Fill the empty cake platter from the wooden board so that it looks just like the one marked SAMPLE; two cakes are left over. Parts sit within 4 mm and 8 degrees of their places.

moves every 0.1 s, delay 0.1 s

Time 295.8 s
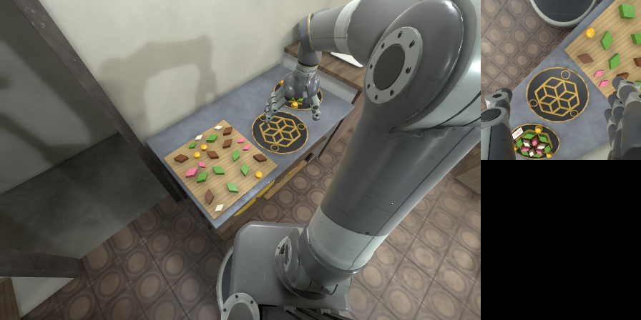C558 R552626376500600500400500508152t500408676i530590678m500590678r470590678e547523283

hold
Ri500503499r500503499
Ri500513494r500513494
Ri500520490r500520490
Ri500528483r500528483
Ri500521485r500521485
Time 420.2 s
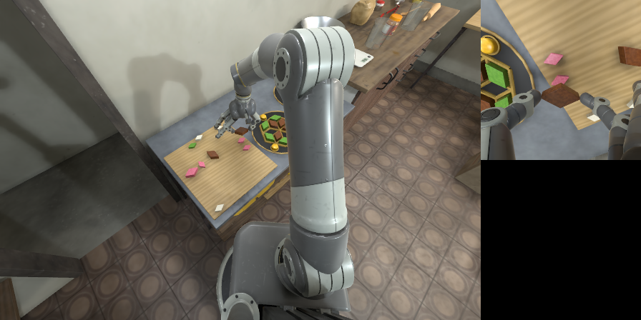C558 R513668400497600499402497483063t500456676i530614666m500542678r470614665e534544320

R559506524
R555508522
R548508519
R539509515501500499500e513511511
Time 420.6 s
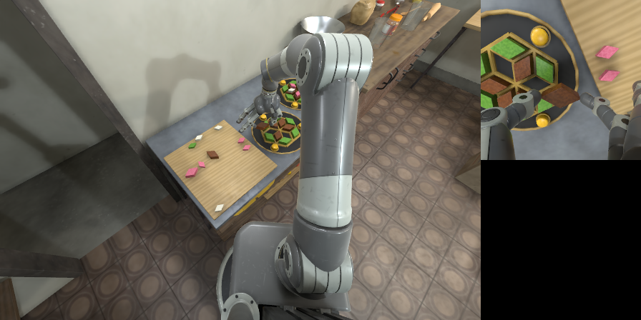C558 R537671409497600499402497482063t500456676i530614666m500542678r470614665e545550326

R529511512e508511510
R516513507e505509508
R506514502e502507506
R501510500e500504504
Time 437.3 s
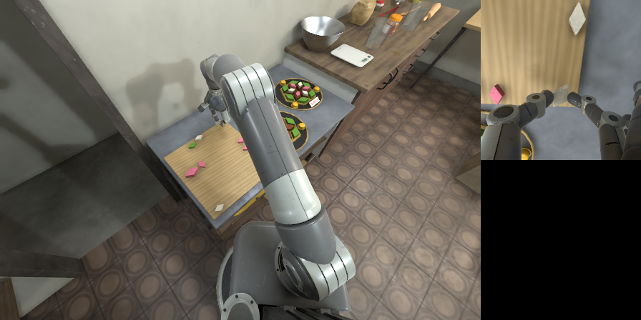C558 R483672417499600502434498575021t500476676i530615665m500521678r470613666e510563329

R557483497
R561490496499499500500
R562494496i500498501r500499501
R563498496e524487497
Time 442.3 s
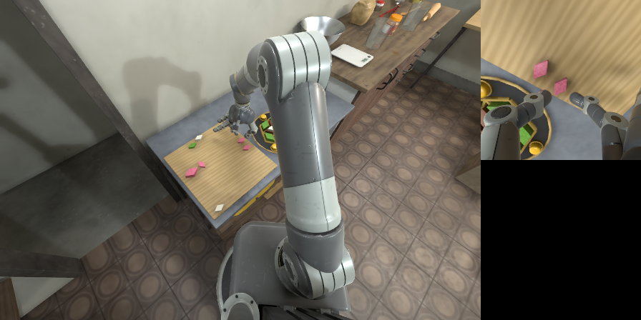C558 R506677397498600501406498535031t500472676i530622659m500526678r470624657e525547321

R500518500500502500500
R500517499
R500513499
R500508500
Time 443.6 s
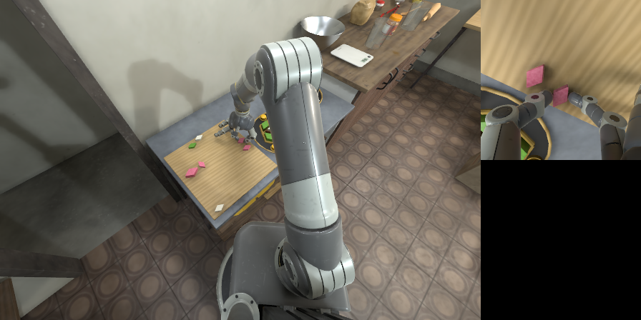C558 R505685396498600501407498537022t500476676i530621660m500521678r470624657e524550324

Rt500501500m500495500
Rt500502499i500503498m500496498r500498501
Ri500500499r500495504
R500497500i500499501r500493506
R500492500i500495504
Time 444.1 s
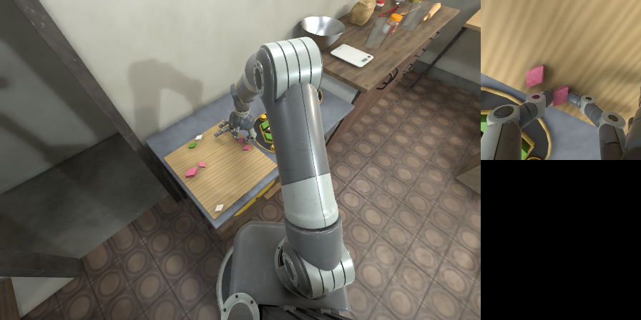C558 R505685396498600501407498537021t500476676i530621660m500520678r470620661e524550324

R501485500i500493505m500497499r500494505
R502478500i500496503
R510473501499497500500i500496503
R524471504499492500500
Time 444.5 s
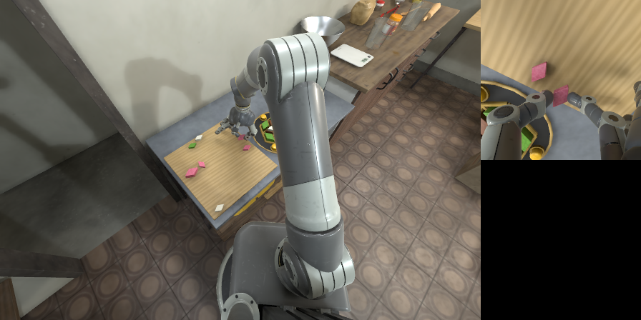C558 R507676397498600501406498535021t500476676i530616664m500520678r470615665e526546320

R538476507500487500500
R548483508500482500500
R553491509499480500500
R556498510500479500500e526502505
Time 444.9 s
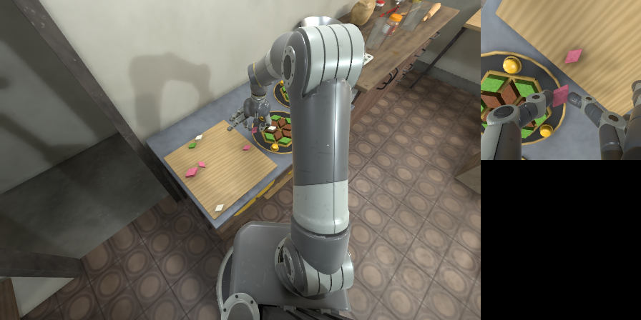C558 R527668400498600500400498510021t500476676i530613666m500520678r470615665e538543319

R553503509500480500500
R547505508500483500500
R539509506500487499500
R530513504500491499500
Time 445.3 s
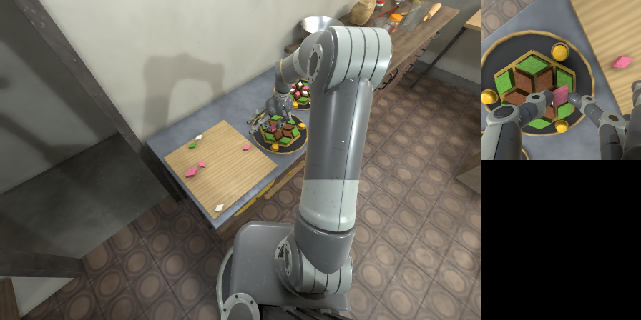C558 R548670403498600499401498483021t500476676i530613666m500520678r470615665e548545321

R518515503500494500500
R507514502
R501511500
R499507499
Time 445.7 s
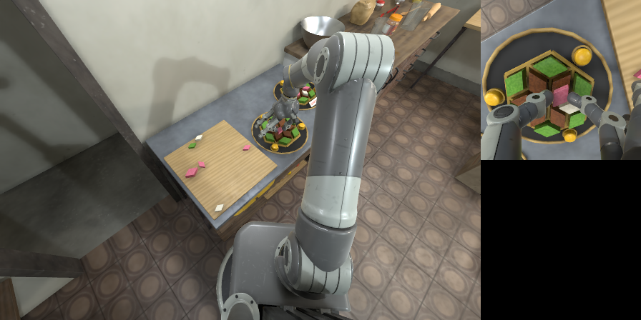C558 R553676403498600499403498478021t500476676i530613666m500520678r470614665e551549324

hold
R501501500
hold
hold
R499505500
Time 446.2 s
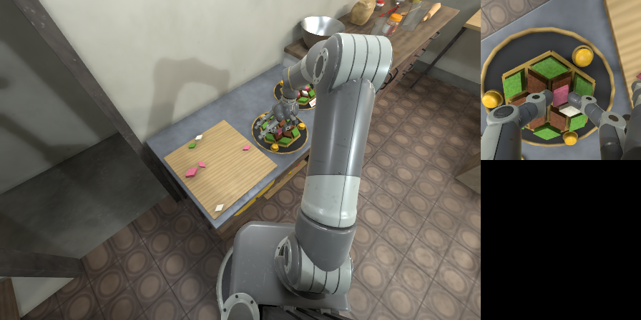C558 R553677403498600499403498478021t500476676i530613666m500520678r470615665e551549325

R499510500
R499511500
R500507500
R500503500501499500500
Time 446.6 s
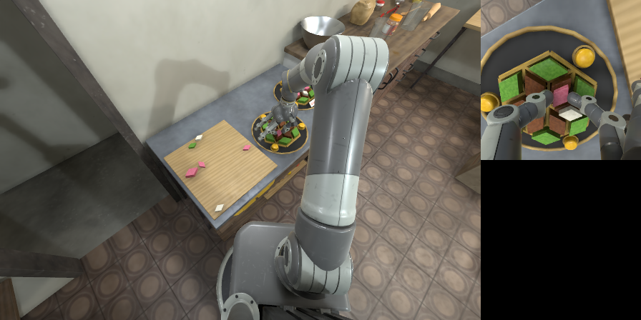C558 R553681403498600499403498478021t500476676i530613666m500520678r470614665e551551326

hold
R500500500500500500500
hold
Rm500498500
Rt500501500m500499500
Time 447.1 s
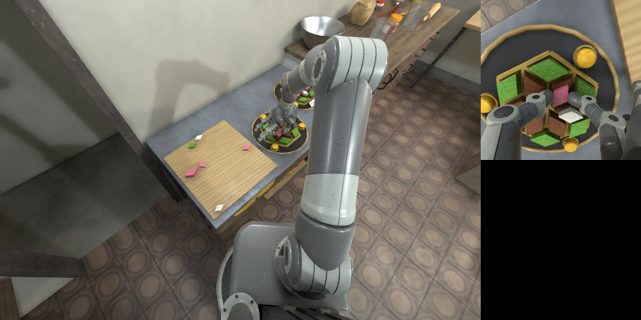C558 R553682403498600500403498477021t500476676i530613666m500520678r470614665e551551326

R500501500t500499500m500501500
R500500500t500497500m500502500
R500498500
R500494499
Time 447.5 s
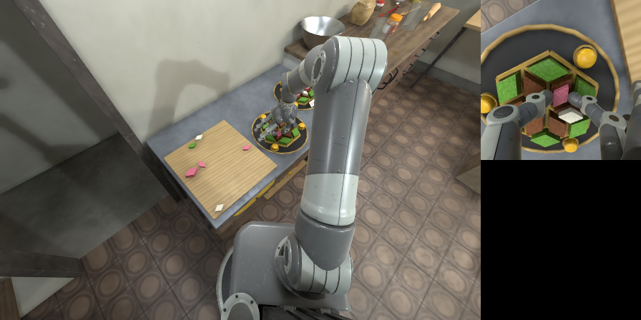C558 R553681403498600500403498477024t500475676i530613666m500522678r470615665e551551326

R499488499i500505496m500501500r500504497
R496481498i500508494m500501500r500507494
R489477495i500509493m500501500r500508493
R473479488i500507494m500501500r500506495
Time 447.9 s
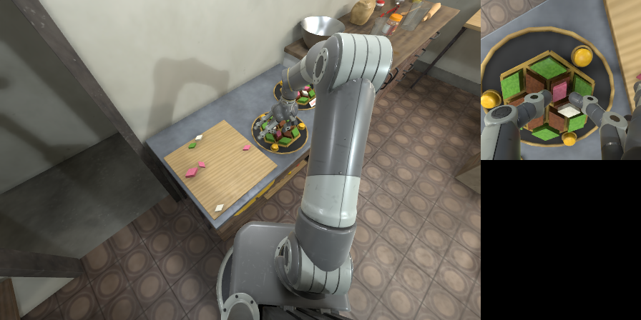C558 R552675403498600500403498477027t500474676i530619662m500523678r470619662e550546322

R458485481500499500500r500504497
R449491476r500502498
R445494474499498500500r500501499
R443497474499498500500i500501499
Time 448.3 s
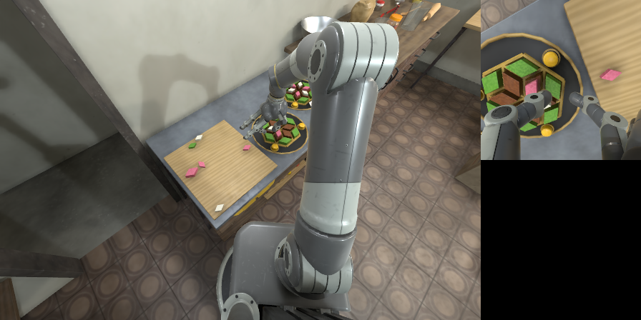C558 R532669394498600500403498476027t500473676i530624658m500524678r470623658e541540315

R442499474500498500500r500504496
R442501473500498500500e474494488
R443501473499498500500
R443503473499498500500
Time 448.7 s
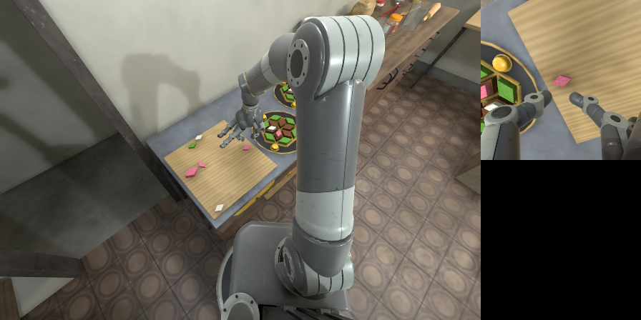C558 R506669383498600500404498473027t500473676i530625657m500524678r470622660e530537310

R443504473500498500500
R443506473500498500500
R444507474500498501500
R449507477500498501500
